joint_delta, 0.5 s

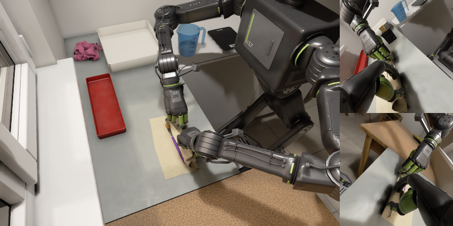R joints 71 27 -86 102 81 -53 -15, 405 37 33, 0 0 -100, 5 100 0, 32, tips 15 23 124, 24 70 125, 6 70 125, -10 40 66, -21 39 59. L joints 78 59 -95 106 110 -51 -54, 407 176 30, -1 0 -100, -2 100 0, 32, tips 15 -23 124, 24 -70 126, 7 -70 125, -10 -41 66, -22 -39 59. Torso joints 435. Base. Camera 638 548 743, -23 -60 -77, -94 35 1

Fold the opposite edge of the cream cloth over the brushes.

R516485504445544496450501t500499500i500500500m500501500r500500500l501499499 L506470517445523472479499t500500500i500500500m500500500r500500500l501500499 B500500500
